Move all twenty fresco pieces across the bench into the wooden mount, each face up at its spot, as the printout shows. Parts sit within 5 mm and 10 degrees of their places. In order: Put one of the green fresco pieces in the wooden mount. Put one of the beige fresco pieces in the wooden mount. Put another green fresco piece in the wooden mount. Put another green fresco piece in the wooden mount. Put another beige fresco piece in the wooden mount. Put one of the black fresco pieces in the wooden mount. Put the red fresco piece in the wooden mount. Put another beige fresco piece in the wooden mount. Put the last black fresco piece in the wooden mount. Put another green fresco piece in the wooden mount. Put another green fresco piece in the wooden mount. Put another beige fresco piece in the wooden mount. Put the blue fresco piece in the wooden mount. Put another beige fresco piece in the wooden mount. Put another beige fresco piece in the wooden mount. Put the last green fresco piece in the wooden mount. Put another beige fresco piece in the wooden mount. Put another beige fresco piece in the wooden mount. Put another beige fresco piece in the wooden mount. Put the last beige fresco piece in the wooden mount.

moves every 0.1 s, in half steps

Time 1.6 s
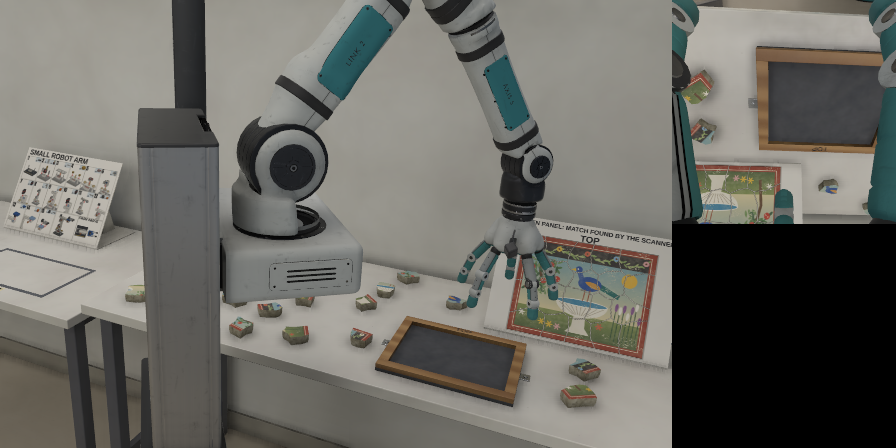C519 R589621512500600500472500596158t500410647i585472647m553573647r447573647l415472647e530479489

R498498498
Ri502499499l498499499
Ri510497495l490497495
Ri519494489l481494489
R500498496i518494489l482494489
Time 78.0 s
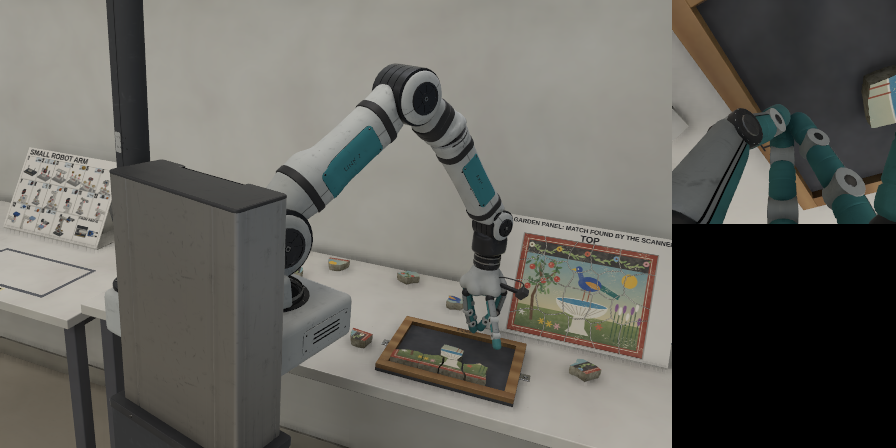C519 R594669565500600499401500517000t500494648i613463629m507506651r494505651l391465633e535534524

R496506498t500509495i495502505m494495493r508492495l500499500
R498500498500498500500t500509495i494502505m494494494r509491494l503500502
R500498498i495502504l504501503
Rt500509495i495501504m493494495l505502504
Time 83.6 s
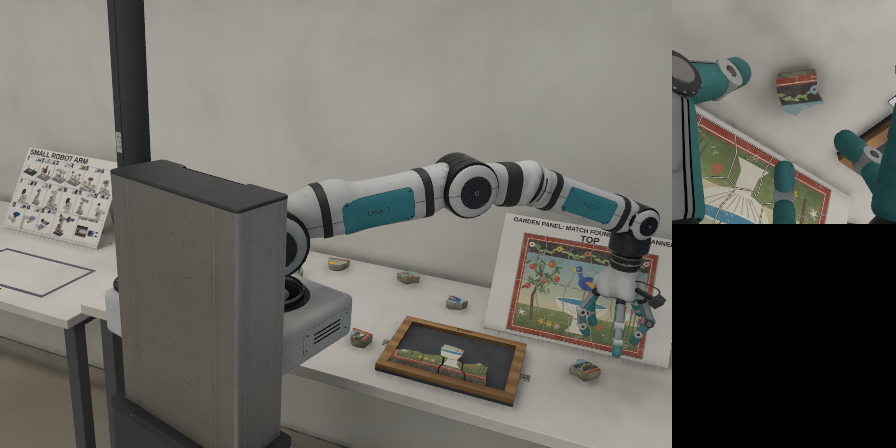C519 R657654538500600500419500559081t500451647i612464630m529540646r472540647l388464630e561569509

hold
R496500500500508500500t500502500i501500499r500499500l499499499
R494504502500520500500t500505500m498497500r502496500
R492508505500536500500t500506500m497496500r503496500
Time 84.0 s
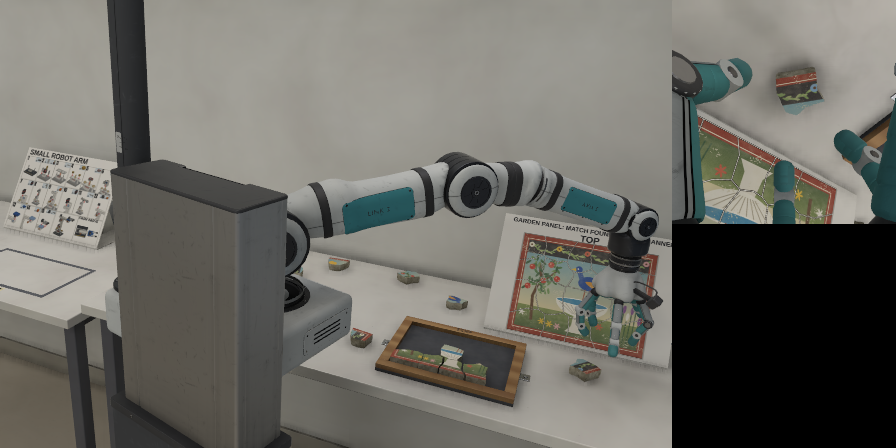C519 R657655538500600500423500564079t500453647i611464631m528539646r472539647l388463630e561569509

R492510505500550500500t500506500r503496500l499500499
R490512507500558500500m497496500r503496500
R488514507500562500500m497496500r503496500
R489516509500564498500t500504499m498498500r502497499
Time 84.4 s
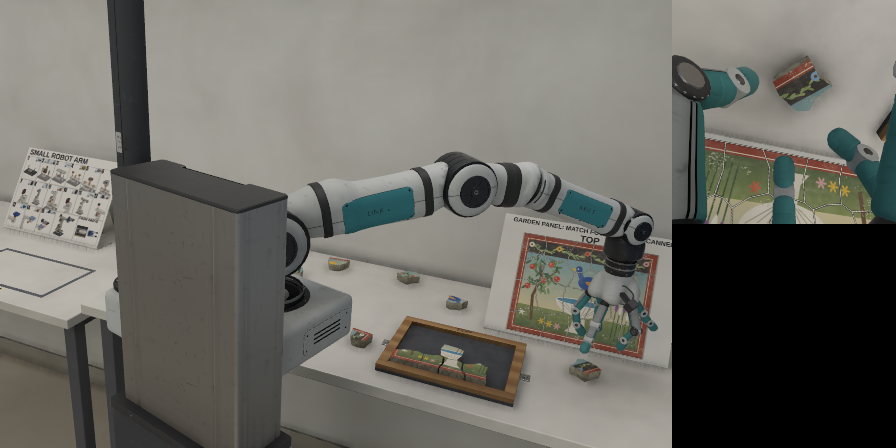C519 R655658540500600500456500590067t500459647i611464631m525534646r475534647l388464630e561569510

R489518509500564498500t500501500m500499500r501499500
R487518509500564500500i503499497m499499500
R487516509500564500500t500499500
R488516507502562500500
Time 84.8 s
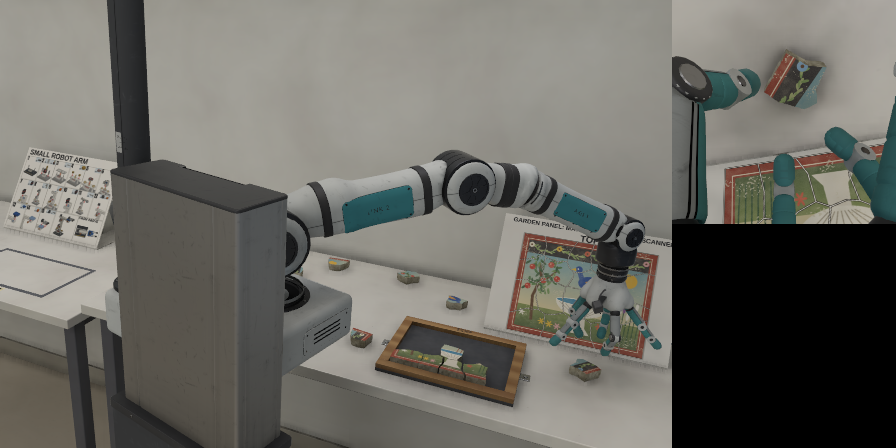C519 R653662542500600499504501600064t500460647i611464631m524533646r476533647l389464631e561569511

R490514507502562500500
R490512505500564500500
R490510507500564500500
R492508505500560500500
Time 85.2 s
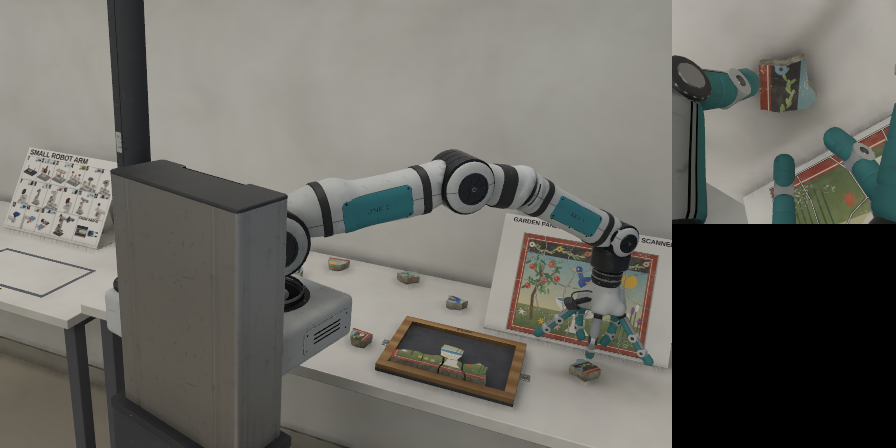C519 R652666543500600500549500587064t500460647i611464631m523533646r476533647l389464631e560569512

R494506504500556500500
R494506502500542500500
R494504502500524500500
R496502500500512500500
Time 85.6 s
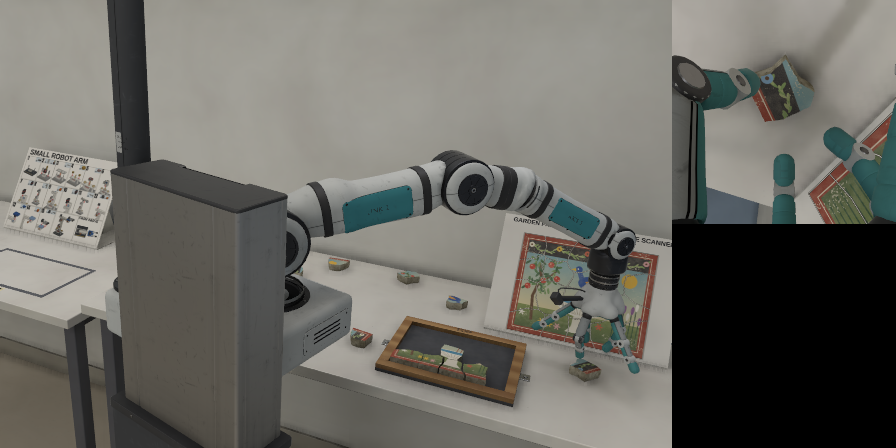C519 R651667544500600500574500567064t500460647i611464631m523533646r476533647l389464631e560569513

R496498500
hold
hold
R498512500
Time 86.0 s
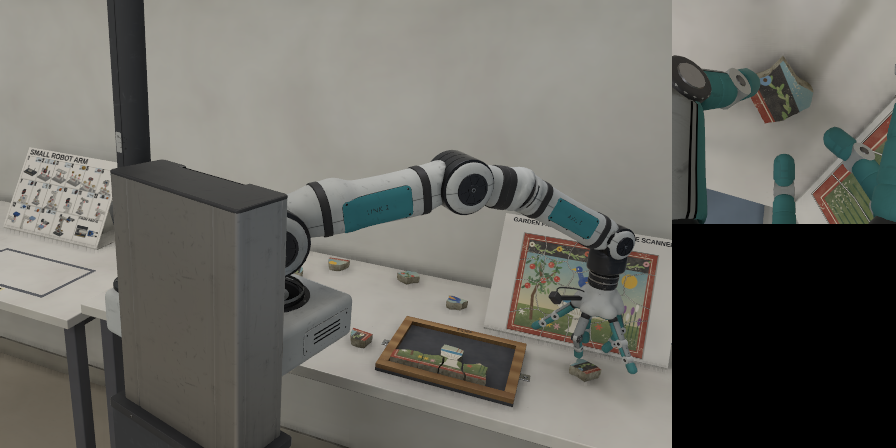C519 R651667544500600500575500566064t500460647i611464631m523533646r476533647l389464631e560569513

R498528500
R498540498
R498542498
R498538498
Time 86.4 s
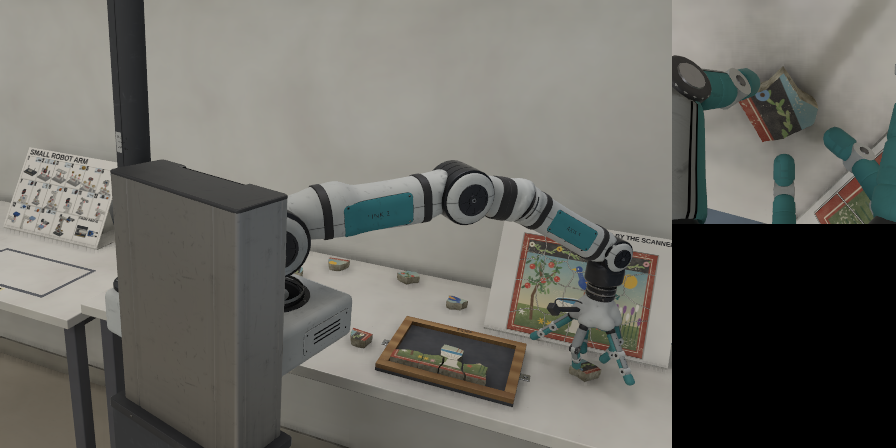C519 R651676544499600500575501566064t500460647i611464631m523533646r476533647l389464631e561575513

R498526500
R498512500
hold
hold
Rt500502500i501499498m500499500r501498500
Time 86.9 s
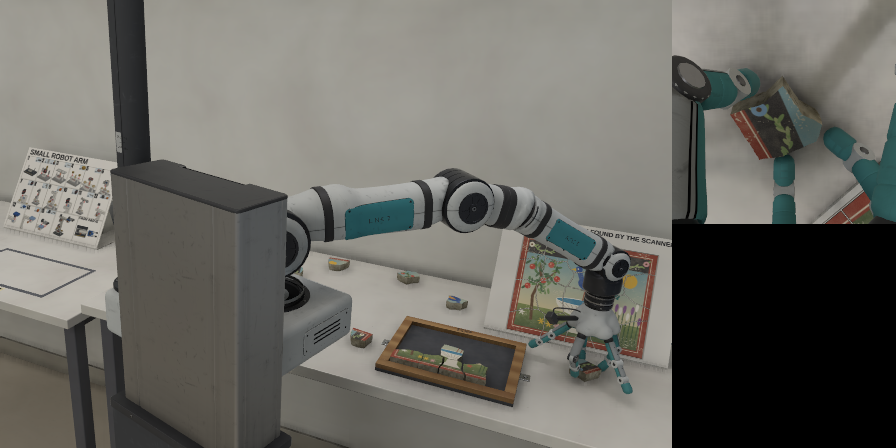C519 R651679544500600500575500566064t500460647i611464631m523533646r476533647l389464631e562578513

Rt500505500m498496500r503496500
Rr503496500
Rt500505500m497496500r503496500
Rt500505500m497496500r503496500
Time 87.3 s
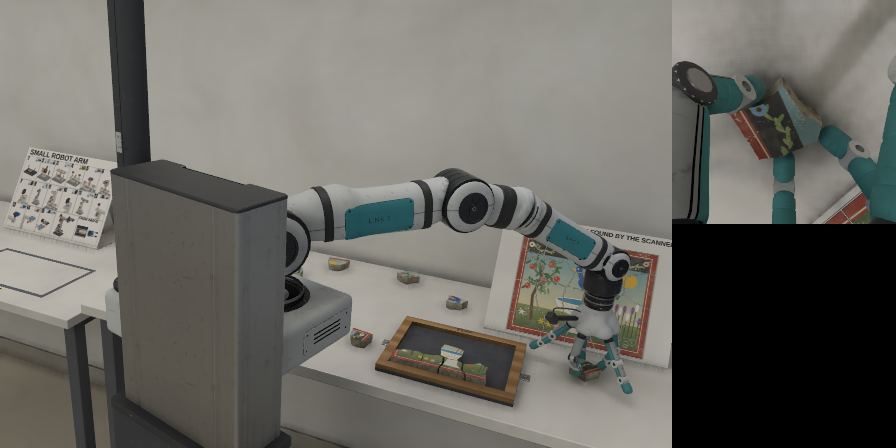C519 R651679544500600500575500566054t500466647i609464633m521528646r480528647l389464631e562578513

Rt500505500i504499496r503496500
Rt500501500m497496500r503495500
Rt500502499m499499499r501498499
Rt500506498i503499498m497497499r503496498l500500499
Rt500510496i499500501m496495497r504494496l503501503
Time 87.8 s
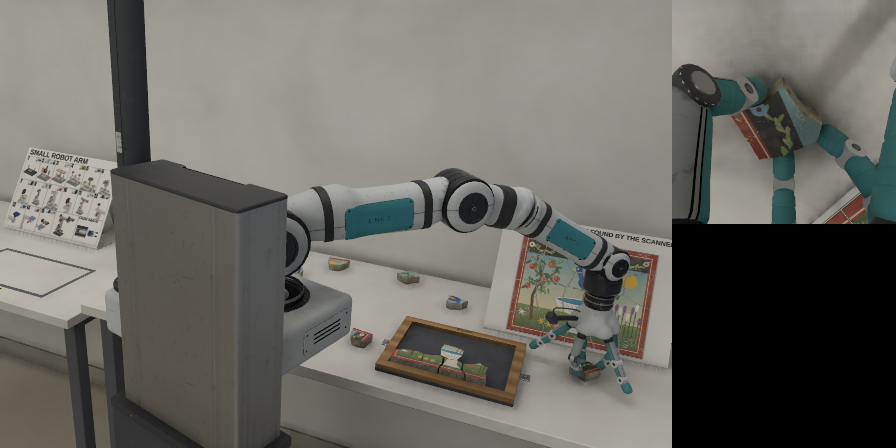C519 R651679544500600500575500566050t500467647i610464632m520527647r481527647l390464632e562578513

R498494498t500510496i496502504m496494497r505493497l506502505
R498474500t500510496i494502505m495494497l506502505
R496454500i493502505m496494498l506502505
R488448503500496498500i494502504l506502504
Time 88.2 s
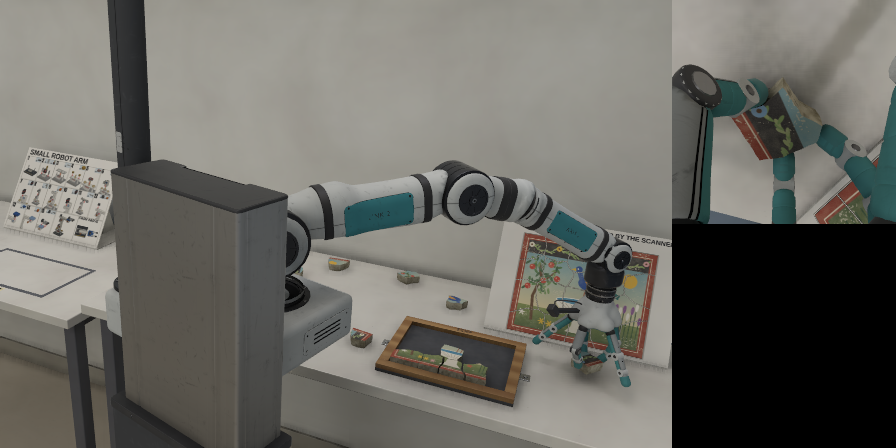C519 R651674544500600500575500566049t500468646i603467638m519526646r481527647l397466638e561574513

R476454506500490500500i494502504l504501503
R463464513500478500500t500509497i494502504
R451474518500462500500i493502504r505492497
R443480520500448500500
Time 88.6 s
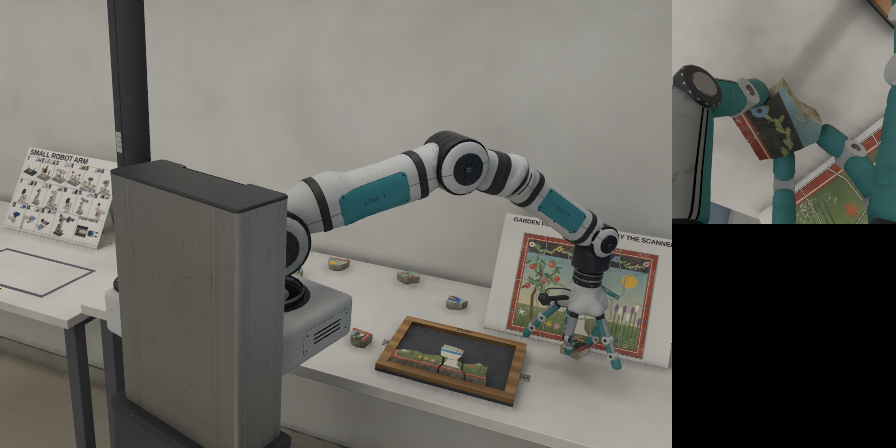C519 R642667547500600500559500581049t500468647i595469642m519526646r481527647l400467640e557561514

R439484521500438500500
R435490521500432500500i496501502
R435492521500432500500
R438494523500432502500
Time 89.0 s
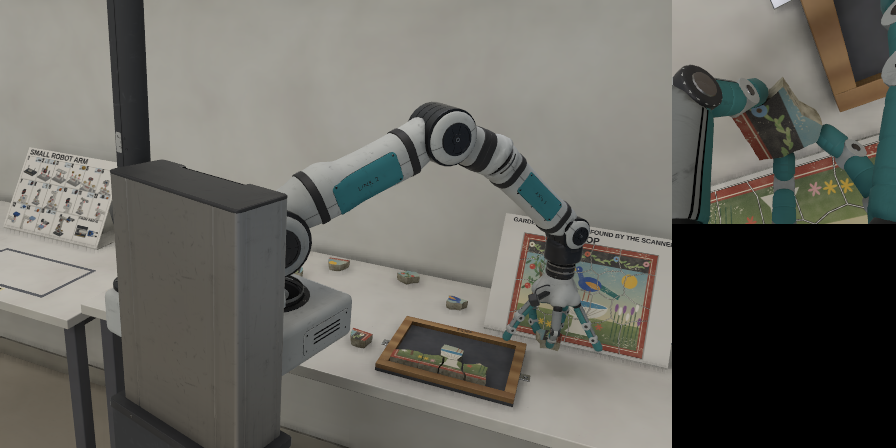C519 R629665552501600500512500599049t500468647i591470644m519526646r481527647l400467640e551549516

R438496523498432502500i498501501
R438496523498430500500
R435496521500430500500
R435498521500432500500
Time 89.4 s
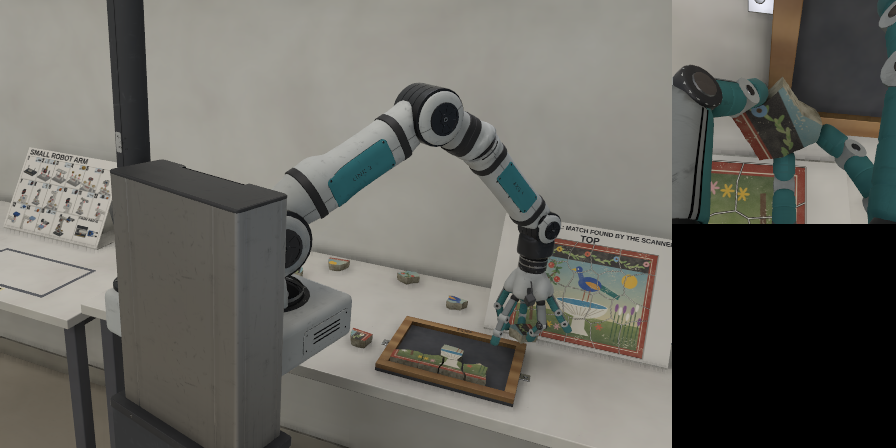C519 R615665557500600500461500592049t500468647i590471645m519526646r481527647l400467640e544541519

R437500521500432500500
R438500523500432502500
R439502521500432502500
R443504520500432500500
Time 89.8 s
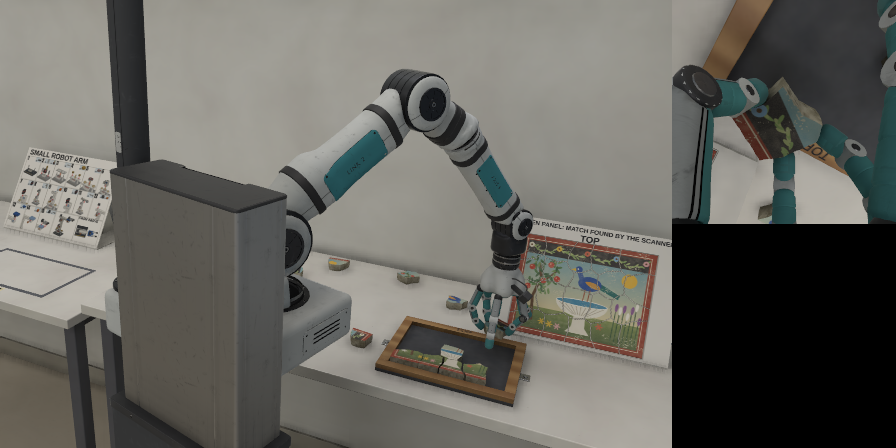C519 R602666562500600500420500560049t500468647i590471645m519526646r481527647l400467640e538535521

R449504518500432500500
R457506513500438500500
R467508511500446500500
R480512505500462500500
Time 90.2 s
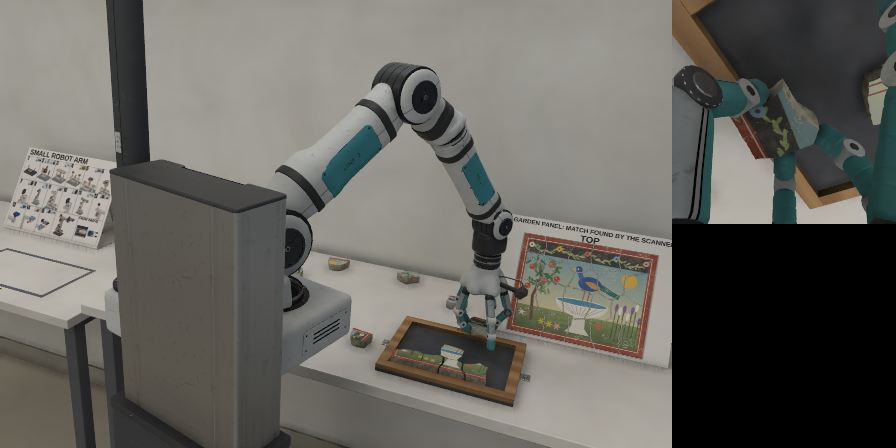C519 R594668565501600500402501520047t500469646i590471645m518525646r481527647l400467640e535533523

R490512501500478502500
R496506498500490502500
R498500498502496500500
hold
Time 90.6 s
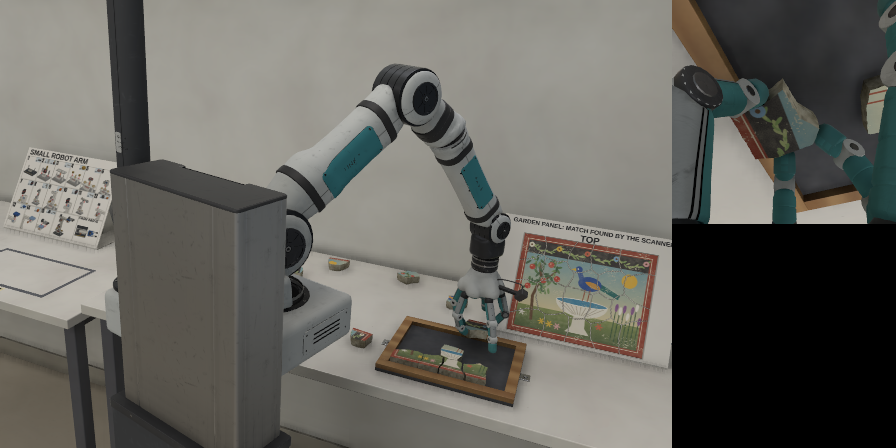C519 R593670565500600500401500513047t500469646i590471645m518525646r481527647l400467640e535534524

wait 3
R500498498
R502500498
hold
Ri499500500m496496498r504491496
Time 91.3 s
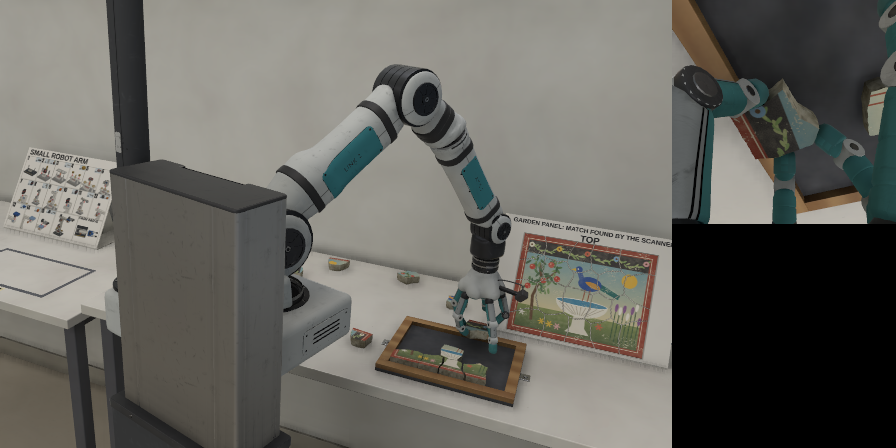C519 R593670565500600500401500513047t500469646i590471645m518525646r481527647l400467640e535534524

hold
hold
R498498496500498500500
R500502494502492500500
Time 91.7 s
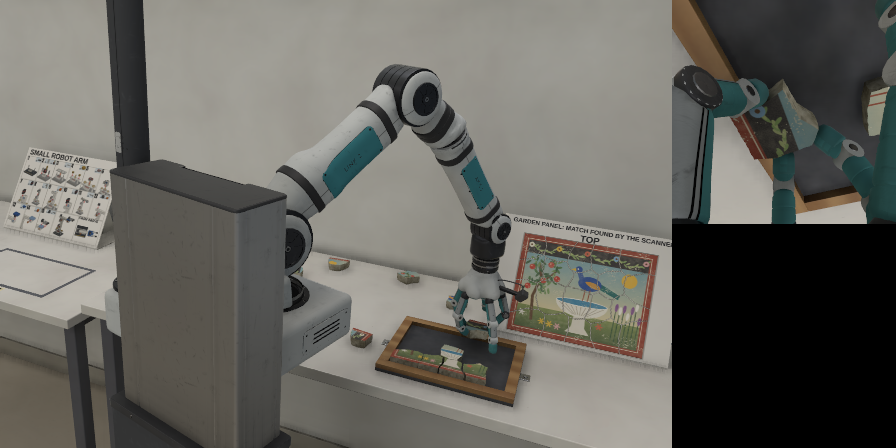C519 R593670565500600500401500512047t500469646i589471645m518525646r480526646l400467640e535534524

R499506492504490500500
R500508494504494500500
R500508496
R500508498
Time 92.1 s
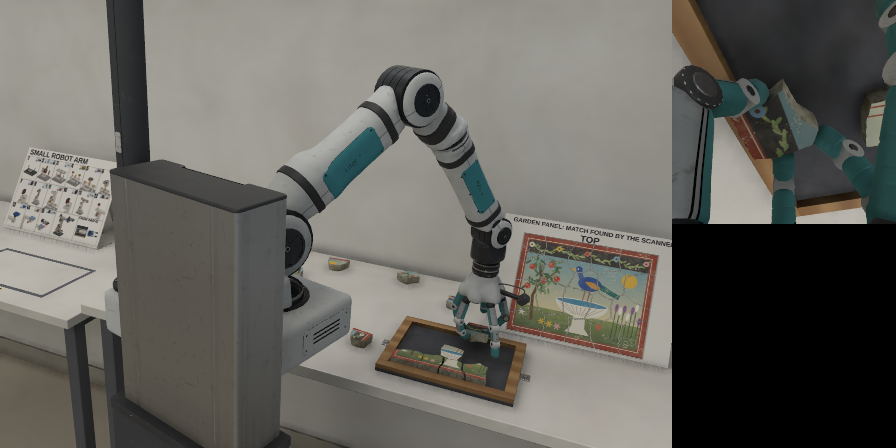C519 R593672564500600503400500507047t500469646i589471645m518525646r480526646l400467640e536534523

R498508498
R498508498
R498508498
R500508498
